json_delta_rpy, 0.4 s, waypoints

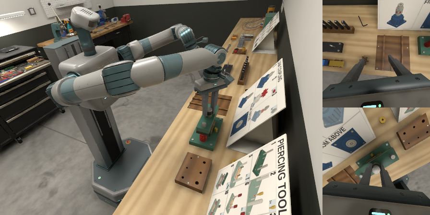R 691 -7 127, 0 0 -100, -67 -74 0, 29. L 584 336 128, 43 8 -90, 19 -98 0, 91. Base. Camera 815 -636 629, -41 70 -59, 89 44 -10

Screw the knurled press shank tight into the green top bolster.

{"right": {"position": {"x": -0.6, "y": 0.0, "z": 1.0}, "rotation": {"roll": -0.1, "pitch": -0.7, "yaw": -33.1}, "grip": 0.00}, "left": {"position": {"x": 0.1, "y": 0.0, "z": 0.0}}, "base": {"forward": -0.1, "left": 0.1, "turn_left": 0.0}}
